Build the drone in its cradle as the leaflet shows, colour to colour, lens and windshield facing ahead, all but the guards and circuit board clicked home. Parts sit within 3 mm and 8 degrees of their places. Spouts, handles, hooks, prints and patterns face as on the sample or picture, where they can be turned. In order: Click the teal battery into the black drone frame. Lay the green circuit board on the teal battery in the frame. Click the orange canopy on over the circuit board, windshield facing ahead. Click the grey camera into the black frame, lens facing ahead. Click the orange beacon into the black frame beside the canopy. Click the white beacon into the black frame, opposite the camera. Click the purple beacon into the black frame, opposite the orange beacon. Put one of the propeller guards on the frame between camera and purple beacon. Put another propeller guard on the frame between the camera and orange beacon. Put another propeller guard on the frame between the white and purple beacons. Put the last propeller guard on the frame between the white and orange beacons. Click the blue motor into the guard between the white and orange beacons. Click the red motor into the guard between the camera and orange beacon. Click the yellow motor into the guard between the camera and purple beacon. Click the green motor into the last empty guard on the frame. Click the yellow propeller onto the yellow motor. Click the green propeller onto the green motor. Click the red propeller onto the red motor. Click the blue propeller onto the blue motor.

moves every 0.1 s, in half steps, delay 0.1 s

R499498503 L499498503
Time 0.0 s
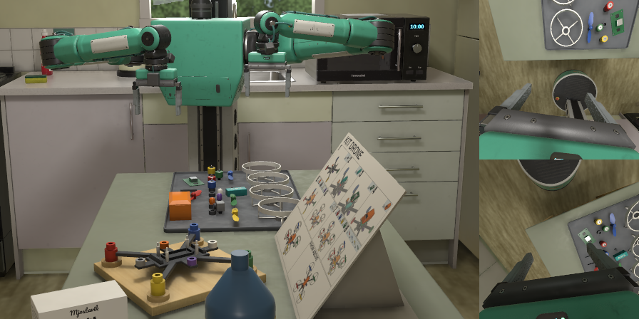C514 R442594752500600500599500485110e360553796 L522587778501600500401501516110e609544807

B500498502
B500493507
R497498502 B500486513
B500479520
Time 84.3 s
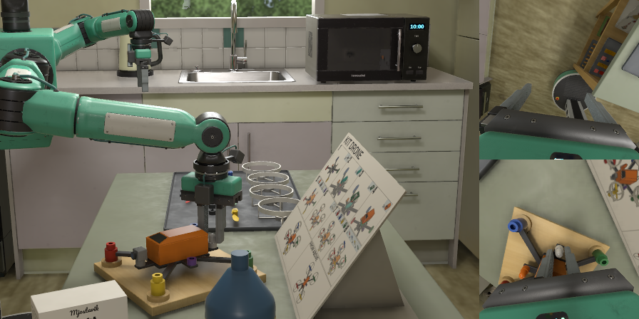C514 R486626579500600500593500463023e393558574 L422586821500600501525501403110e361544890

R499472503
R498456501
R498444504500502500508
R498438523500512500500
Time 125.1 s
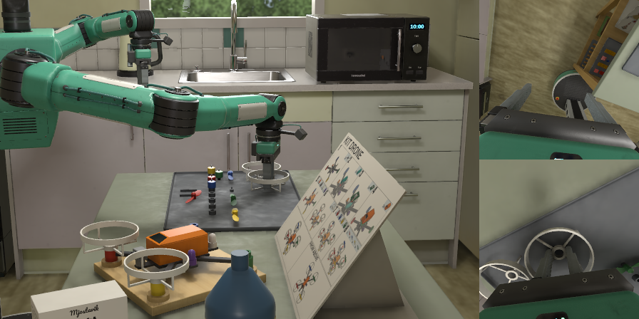C514 R519637711500600500478500402028e462573637 L422587821500600501525501403110e361544890

R495432477500510500500
R493430455500518500500
R490442428500526500500
R486458407500530500500
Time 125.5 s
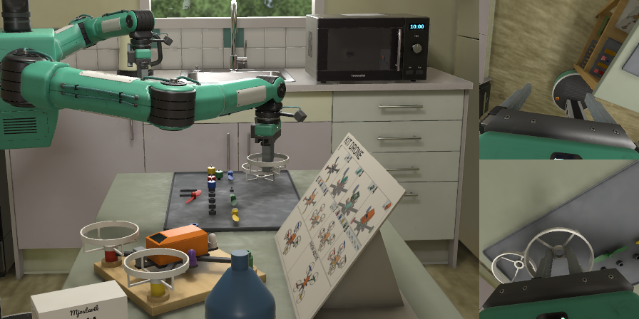C514 R519622706500600500471500404028e461567632 L422587821500600500525501403110e361544890

R487470397500530500500
R487474394501530502500
R487478394501530502500
R486480395500530500500
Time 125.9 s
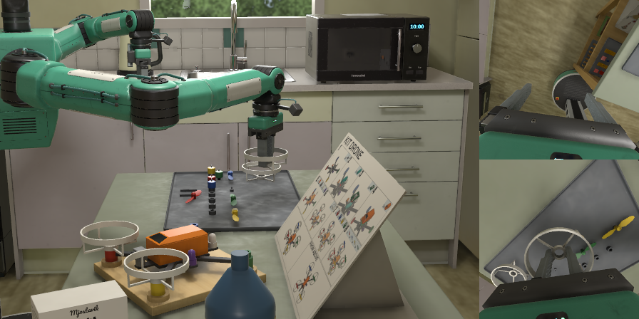C514 R516615685500600500451500413028e453564616 L422587821500600501525501403110e360544890

R484484394498530501500
R484486394498530501500e450486444
R486490393500530500500
R487492394500530500500
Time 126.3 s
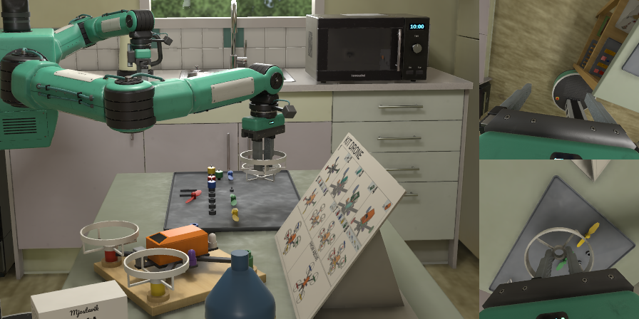C514 R513612662500600500432500426028e441562602 L422587821500600501525501403110e361544890

R484494394498530501500
R484496394497530499500
R484496394499530498500
R486498395500530500500
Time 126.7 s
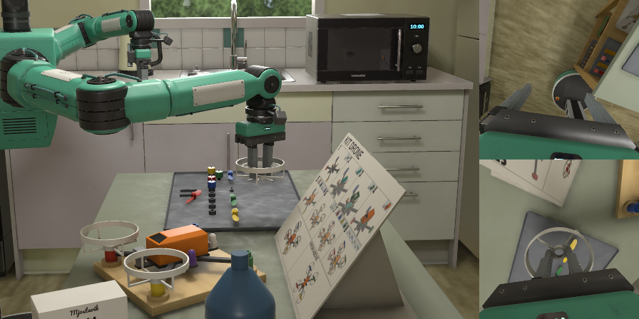C514 R511611642500600500419500441028e430561592 L422587821500600501525501403110e361544890

R486498395500530500500
R486496393500530500500
R486494393500530500500
R486494395497530499500
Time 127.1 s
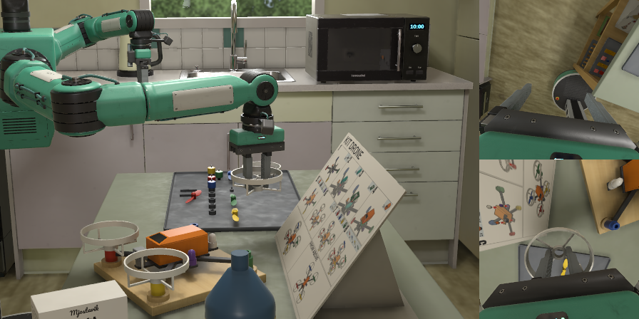C514 R508611615500600501407500464028e420560585 L422587821500600501525501403110e361544890

R486494395497530499500
R486494395500530500500
R484494394500530500500
R484494396497530499500
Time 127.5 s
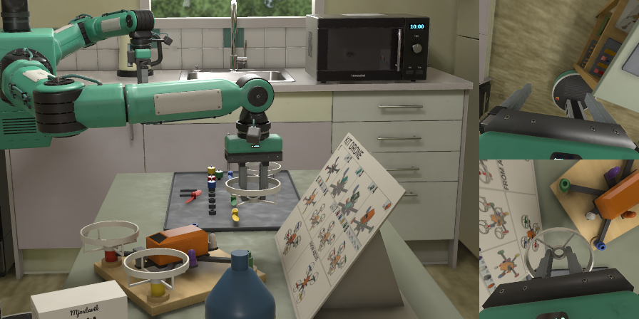C514 R506610595500600500401500483028e413560582 L422587821500600501525501403110e361544890

R484498396497530499500
R486504400499528498500
R489524419500524500500
R491542444498518501500
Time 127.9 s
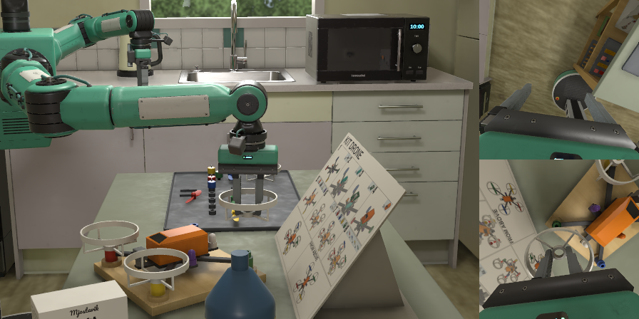C514 R503610569500600501400500508028e410560580 L422587821500600501525501403110e361544890

R494544473497510499500
R497532492e502498499
R498522501
R497514502
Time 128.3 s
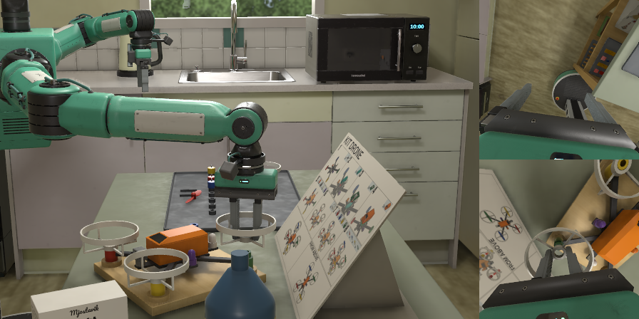C514 R503620561500600500401500517028e411560581 L422587821499600501525501403110e361544890

R497508502
hold
hold
hold
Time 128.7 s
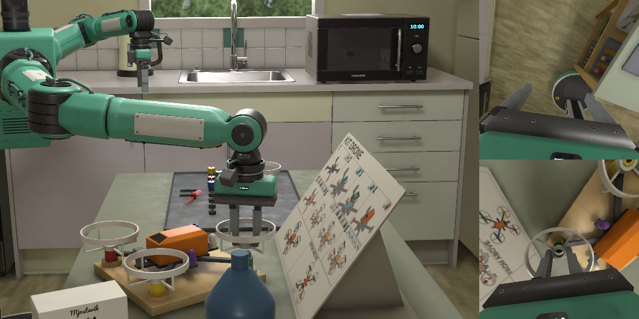C514 R502622562500600500401500517028e411561581 L422587821500600501525501403110e361544890

hold
hold
R498496504
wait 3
R498502501
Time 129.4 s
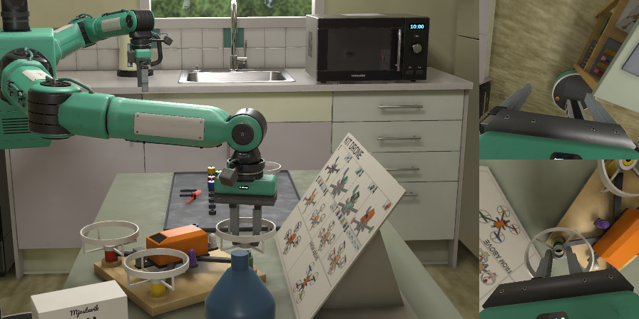C514 R502622562500600500401500517028e411560581 L422587821500600501525501403110e361544890

R500510500
R498518501
R498520501
R498516501
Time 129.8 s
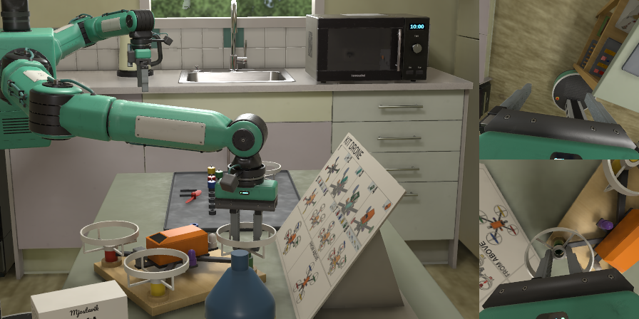C514 R503625562500600500401500517028e411561581 L422587821500600501525501403110e361544890

R498510501
hold
hold
R497500502
hold
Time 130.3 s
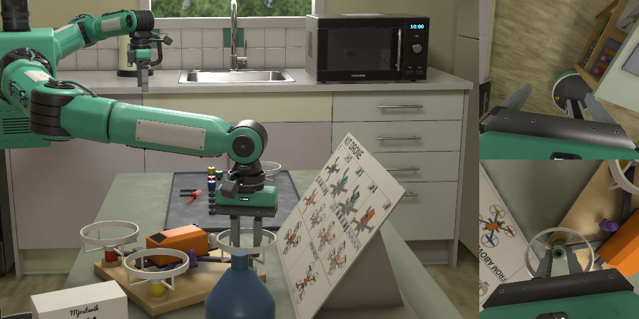C514 R503627562500600500401500517028e412562581 L422587821500600501525501403110e361544890

hold
hold
R498500501500500500510
hold
R498500501
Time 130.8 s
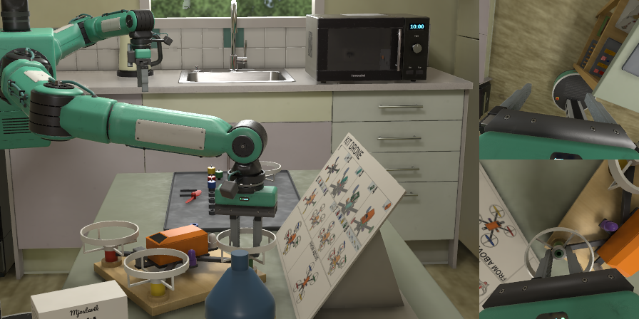C514 R503627562500600500401500517036e412562581 L422587821500600501525501403110e361544890

hold
R497488502
R498474501
R498456501
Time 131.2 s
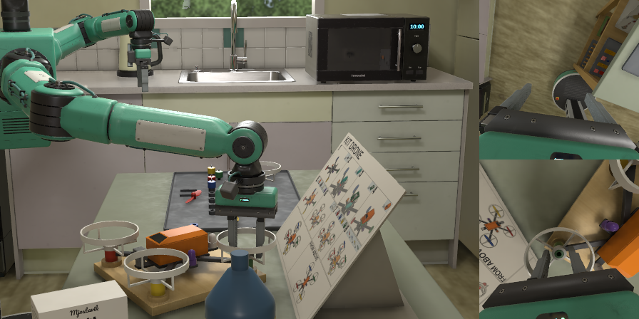C514 R503628562500600500401500517038e412562581 L422587821500600501525501403110e361544890

R498442501
R498436515500496500508
R501436539500486500500
R504448566500478500500
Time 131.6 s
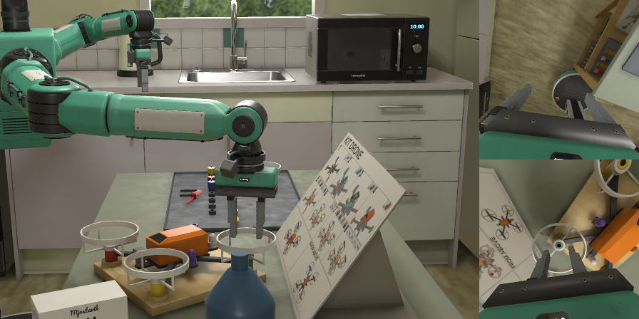C514 R503616563500600500401500516046e411560581 L422586821500600501525501403110e361544890

R506472591500476500500
R507492607500474500500
R506500610500472500500
R506502610501472502500
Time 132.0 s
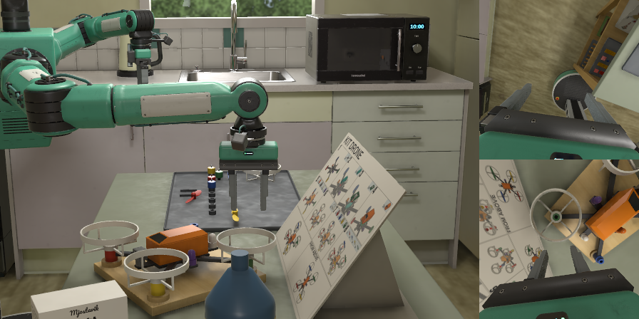C514 R504610581500600499400500498046e410559580 L422587821500600501525501403110e361544890

R508502609503472501500
R508500609502472499500e529500512
R506500610500472500500e531498516
R505500608500472500500
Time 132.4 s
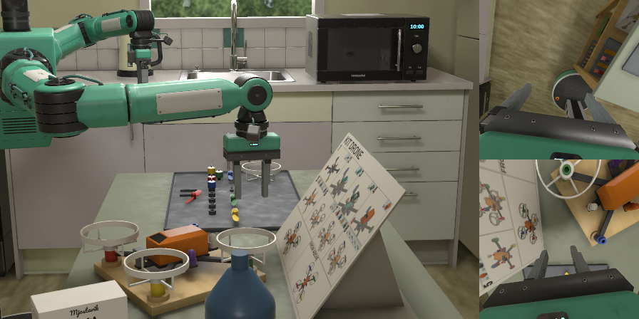C514 R506611604500600500403500477046e415560582 L422587821499600501525501403110e361544890

R506500610501472502500
R507500607503472501500
R507500607502472499500
R505498608500474500500
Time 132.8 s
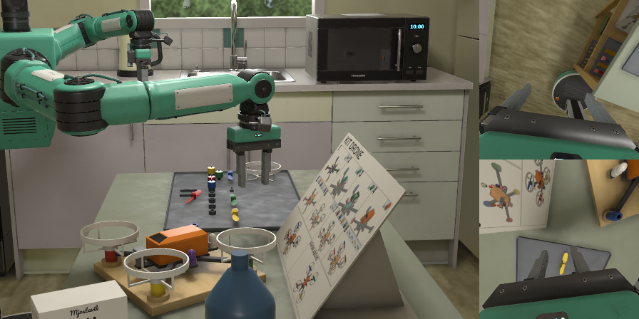C514 R507611625500600500409500460046e423560587 L422587821500600501525501403110e361544890

R506498610500474500500
R508498609500472500500e557496544
R507498607500472500500e557496549
R507496607502472499500
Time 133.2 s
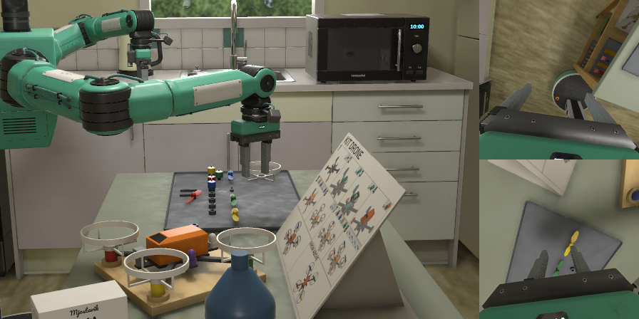C514 R509611651500600499420500439046e434561596 L422587821500600501525501403110e361544890

R507500607502472499500
R507504607500472500500
R507506607500474500500
R507510607502474499500
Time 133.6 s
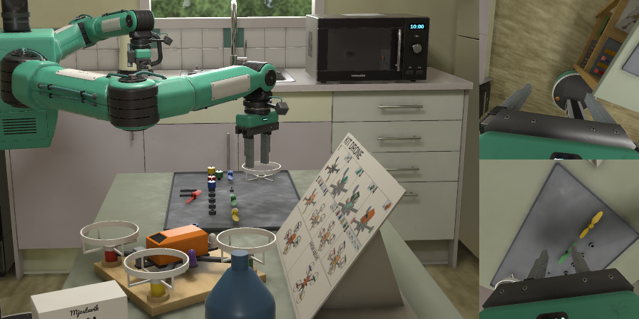C514 R511612675500600499435500424046e446562607 L422587821500600501525501403110e361544890

R506512606502472499500
R506516606500472500500
R506520606500472500500
R506526603500472500500e539510584
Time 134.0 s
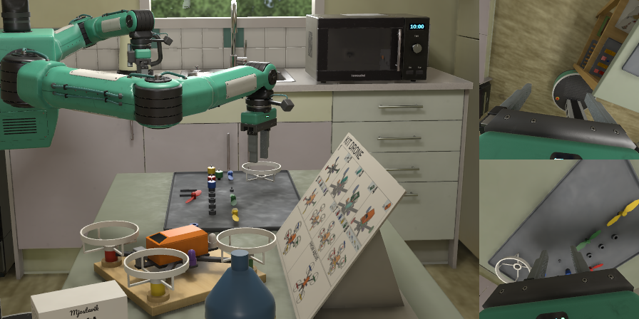C514 R512614695500600500450500414046e457564623 L422587821500600501525501403110e361544890

R506528603502472499500e537510588
R506528603502472499500e531508587
R505528601500474500500e527512592
R506522596502476499500e523516592
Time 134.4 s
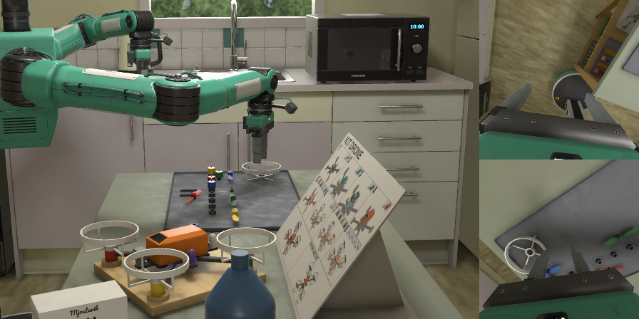C514 R514621721500600500472500404046e465566641 L422587821499600501525501403110e361544890

R505522582502478499500e516516580
R504518562502482499500
R501512542502488499500
R499506524
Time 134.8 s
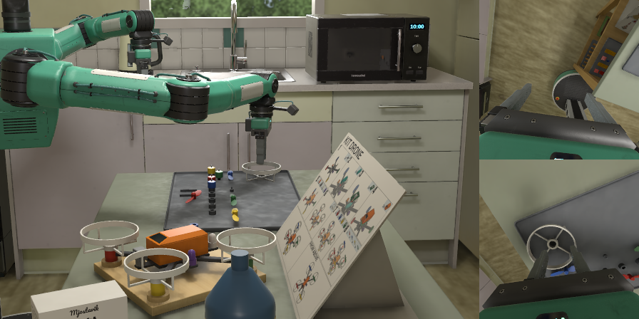C514 R515626739500600500488500401046e468569658 L422587821500600501525501403110e361544890

hold
hold
hold
hold
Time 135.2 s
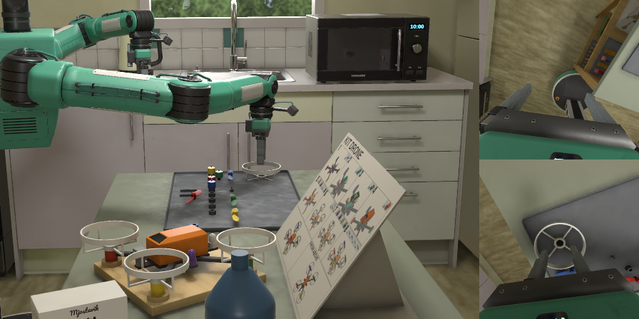C514 R515627742500600500490500401046e468569661 L422587821500600501525501403110e361544890

hold
R500500496
R498500494
hold
hold
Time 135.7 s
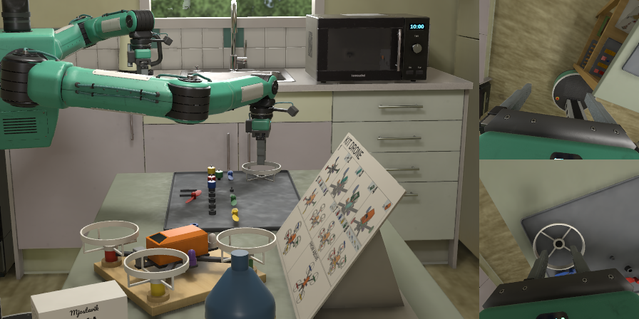C514 R515627742500600500490500401046e468569661 L422587821500600501525501403110e360544890

hold
R499512498
R499528498
R499542498
R499544498499502498500
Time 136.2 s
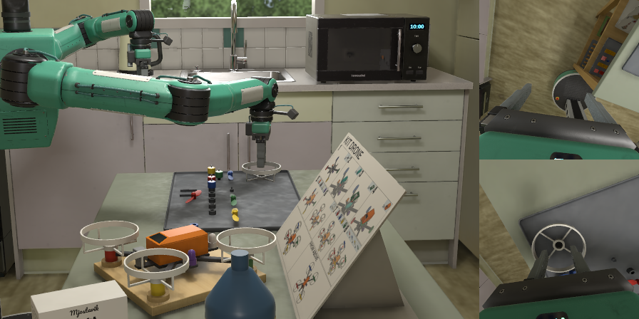C514 R515630742500600500490500401046e468571661 L422587821500600501525501403110e361544890

R499538498
R499524498500500500500
R499510498
hold
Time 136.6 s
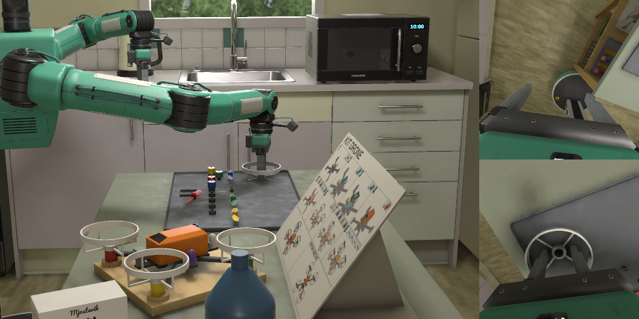C514 R515639742500600500489500401046e468575662 L422587821500600501525501403110e361544890

hold
R498498497500500500472
hold
hold
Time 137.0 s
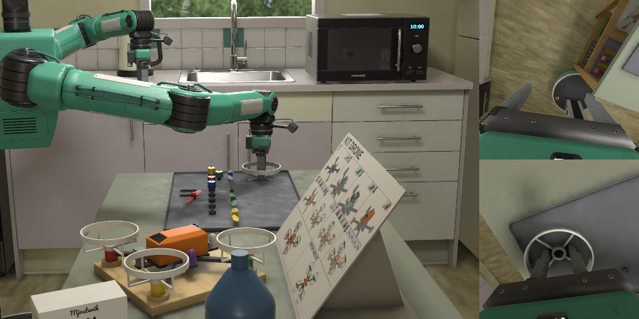C514 R515639742500600500489500401039e468575662 L422587821500600501525501403110e361544890

hold
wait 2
R499486498
R499470498
R497454499
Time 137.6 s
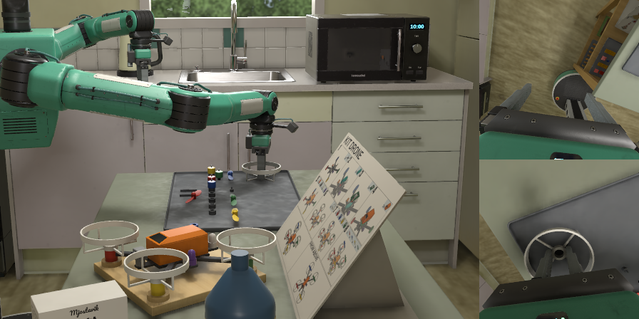C514 R515638742500600500489500401028e468575662 L422587821500600501525501403110e361544890

R497444495
R493434478
R488430458
R480440432500502500500
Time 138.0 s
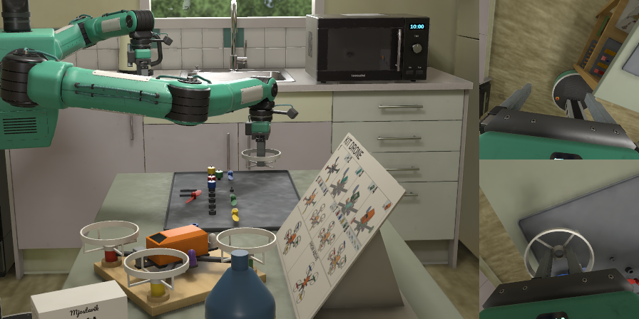C514 R515627740500600500489500401028e468569659 L422587821500600500525501403110e361544890

R474456410
R471468402
R470474401
R469476399501502502500
